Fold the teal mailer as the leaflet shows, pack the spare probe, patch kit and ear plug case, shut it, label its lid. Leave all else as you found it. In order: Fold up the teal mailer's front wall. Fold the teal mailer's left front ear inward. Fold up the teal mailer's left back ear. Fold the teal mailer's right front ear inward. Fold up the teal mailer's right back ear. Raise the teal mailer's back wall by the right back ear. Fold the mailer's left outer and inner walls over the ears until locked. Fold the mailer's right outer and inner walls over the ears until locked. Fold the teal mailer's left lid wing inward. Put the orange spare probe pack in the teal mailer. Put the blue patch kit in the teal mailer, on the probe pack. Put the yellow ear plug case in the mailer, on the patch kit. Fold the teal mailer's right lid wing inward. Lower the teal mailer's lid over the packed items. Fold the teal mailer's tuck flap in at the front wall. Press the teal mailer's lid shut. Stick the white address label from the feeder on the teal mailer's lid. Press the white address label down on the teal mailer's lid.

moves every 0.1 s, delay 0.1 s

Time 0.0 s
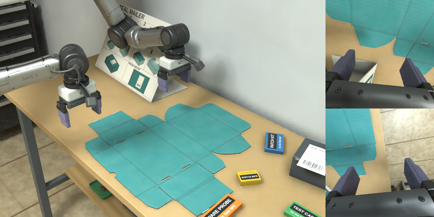C533 R440658485500600500425500433094e362617463 L511665546500600500425500434094e463640609

hold
R500498500 L500498500
R500494500e500494500 L500494500e500494500
R500489500e500488500 L500489500e500488500
R500484500e500483500 L501483500e500482500
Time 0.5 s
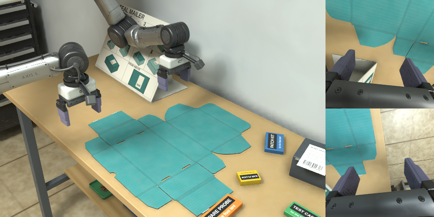C533 R440656485500600500425500433094e362616463 L510664546500600500425500434094e463639609

R500479500e500480500 L500479500e500480500
R500474500e500478499 L500474500e501478500
R500475500e500478499 L500475500e501479500
R500478500e500479500 L500478500e500479500
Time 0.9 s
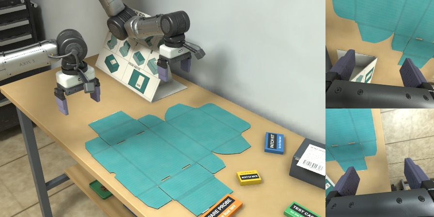C533 R440647485500600500425500433094e362608463 L511654546500600500425500434094e463630609

R500480500e500479500 L500481500e500479500
R500480500e500479500 L500480500e500479500
R500480500e500479500 L500479500e500479500
R500479500e500479500 L500479500e500479500
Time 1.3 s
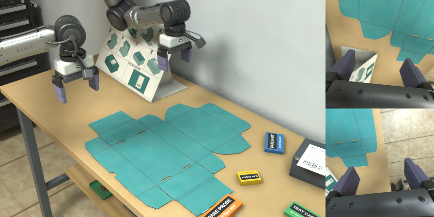C533 R440638485500600500425500433094e362599463 L511645546500600500425500433094e464621609

R500479500e500479500 L500479500e500479500
R500479500e500479500 L500479500e500479500
R500479500e500479500 L500479500e500479500
R500480500e500480500 L500480500e500479500
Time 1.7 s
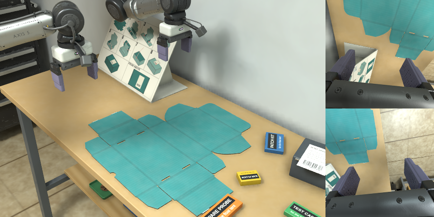C533 R440627485500600500425500433094e362589462 L511634546500600500425500433094e464612609

R500480500e500480500 L500480500e500480500
R500480500e500480500 L500480500e500480500
R500479500e500480500 L500479500e500480500
R500481500e500480500 L500481500e499480500
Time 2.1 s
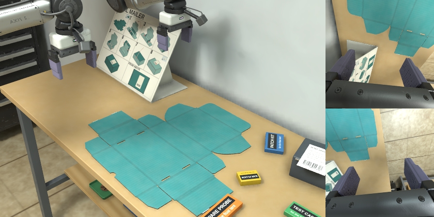C533 R440619485500600500425500433094e362580462 L511626546500600500425500433094e464603609

R500482500e499480501 L500482500e499480500
R500485500e499481501 L500485500e498480501
R500490500e499486501 L500490500e499485501
hold
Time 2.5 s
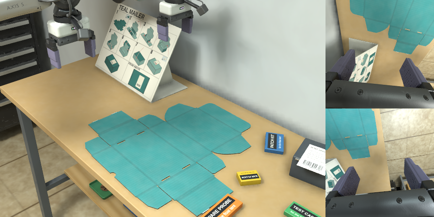C533 R441611485500600500425500433094e362572463 L511618546500600500425500433094e463594609

hold
R500499500 L500499500
hold
hold
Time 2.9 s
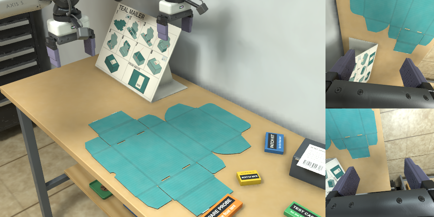C533 R440611485500600500425500433094e362570463 L511618546500600500425500434094e463592609

R486507508500489500496 L478505501500511500496
R472515517500478500492 L455511502500522500492
R464519521500474500500 L443516503500526500500
R467517520500474500487 L447514503500526500487
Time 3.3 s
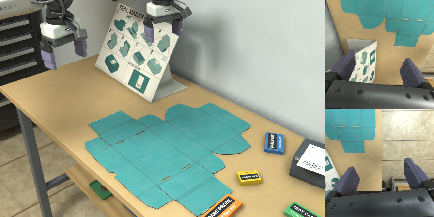C533 R432615490500600500441500419094e357571462 L498621547500600500413500451094e459594614

R468517519500475500500 L448513502500526500500
R467518520500475500492 L447514502500525501494
R466518520500474500500 L447514502500525501500
R467517520500474500496 L448513502500526500496
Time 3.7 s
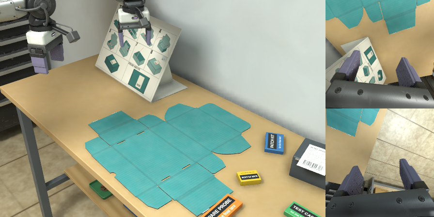C533 R418623499501600500477500403076e347573461 L475627548500600500401500487077e452595624

R467517519500475501500e484498497 L447514502500526500500
R467518520501475501496e486498497 L447514502500525501496
R468518520501475500500 L448513502500525501500
R467518520500475500496 L448513502500526500496
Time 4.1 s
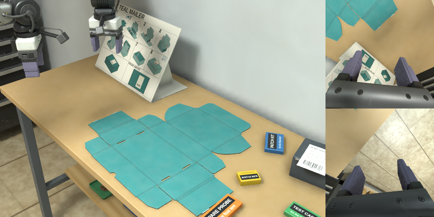C533 R404631508500600500515500401068e339572460 L452633549500600500404500526068e447595630

R467517519500474500500 L447514502500526500500
R467517519500474500495 L447514502500525501495
R467518520500475500500 L447514502500525501500
R469517519500477501500 L451513503500524500500
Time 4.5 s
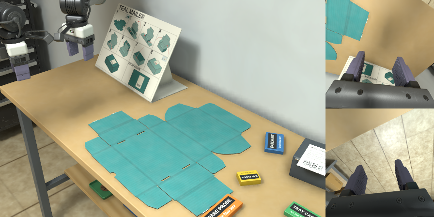C533 R391637515501600500548500412059e333573460 L431638550500600500418500558059e444596631

R481510511500486500500 L470507501500515500500
R494502503500495500500 L491502500
R501499500
hold
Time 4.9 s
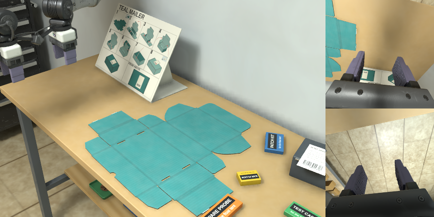C533 R383642521500600500567500425059e331574461 L418642551501600500434500575059e441597629

hold
B502500503
B505500510
B509500517
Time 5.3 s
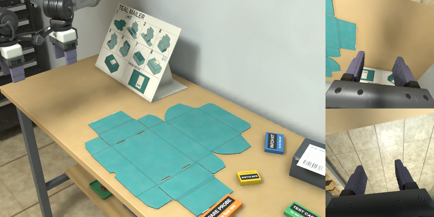C533 R383642520500600500567500426059e332574461 L418642551500600500433500574059e441597629

B513500524
B517499531
B521499537
B525499543
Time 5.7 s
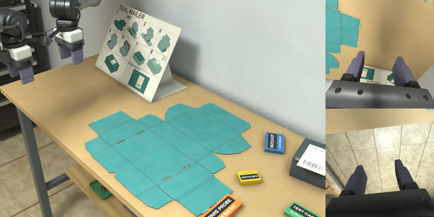C533 R392642517500600500573500431059e343574454 L424642550500600500427500569059e441597630

B528497549
B532495555
B536493560
B540491565
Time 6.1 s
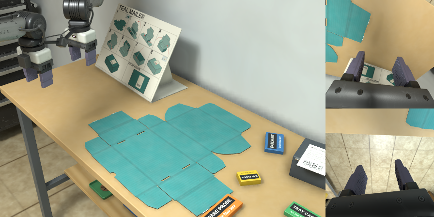C533 R408642510500600500583500444059e368574442 L435642548500600500417500556059e439597630

B544488568
B546484573
B548481576
B550478579
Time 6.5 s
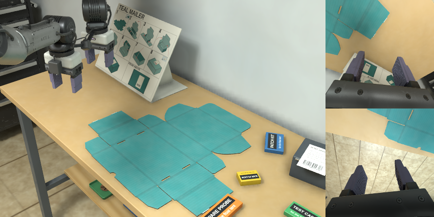C533 R432642501500600500593500462059e406574426 L450642544500600500407500537059e437597625

B550473581
B549469582
L498500499 B549466583
R501500501 B547462584
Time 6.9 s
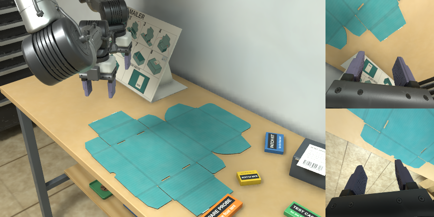C533 R458642491500600500599500486059e452574414 L465642537500600500401500513059e432597614

B544459583
B541457582
B537456581
B533456579
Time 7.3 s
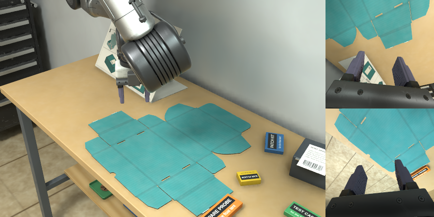C533 R483642484500600500599500512059e497574407 L478642530500600500401500488059e428597596

B528456577
B524457574
B520459570
B516461565
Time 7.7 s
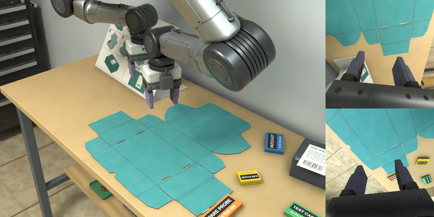C533 R499642479500600500595500532059e534574408 L485642523500600500405500468059e422597576

B513464561
B510467556
B508471551
B506475545
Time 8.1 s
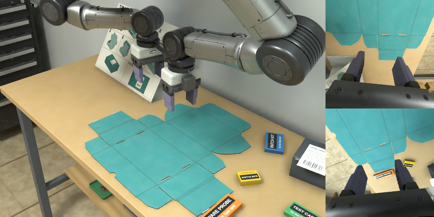C533 R513642476500600500586500551059e559574413 L490642516500600500414500449059e418597557

B503479539
B502482532
B502486526
B501490519
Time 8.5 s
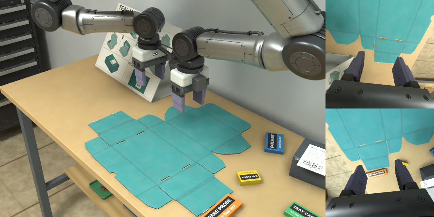C533 R518642476500600500580500559059e573574419 L491642513500600500420500440059e415597544

B500494512
hold
hold
hold
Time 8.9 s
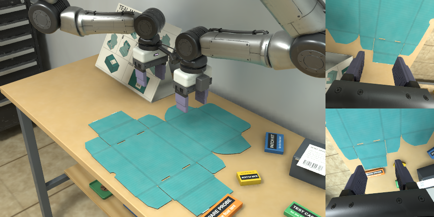C533 R520642476500600500578500563059e577574421 L491642512500600500422500437059e414597539

hold
hold
R500502500 L500502500
R500508500e500508500 L500508500e500508500
R500516500e500517500 L500516500e500517500
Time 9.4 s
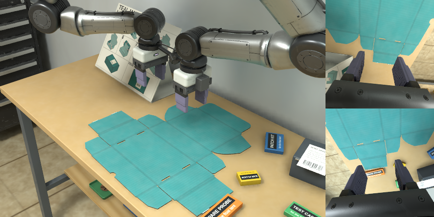C533 R520642476500600500578500563059e576574421 L491642512500600500422500437059e414597540

R500522500e500522500 L500522500e500522500
R500524500e499522500 L500524500e500521500
R500524500e499521500 L500524500e500520500
R500520500e500520500 L500520500e500520500
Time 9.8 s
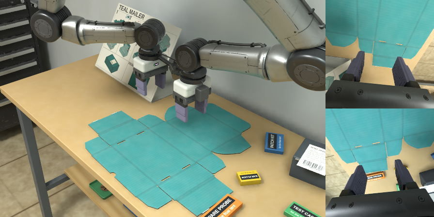C533 R520650476500600500578500563059e576583421 L491650512500600500422500437059e414605540

R500512500e502517500 L500512500e500518500
hold
hold
hold
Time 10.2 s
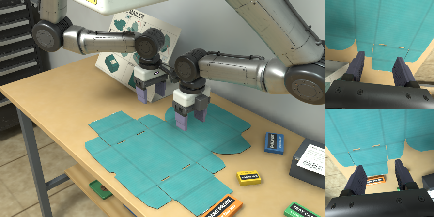C533 R520657476500600500578500563059e577589421 L491657512500600500422500437059e414612540

hold
hold
R496520499 L485508480
R492540499500500500496 L470516460
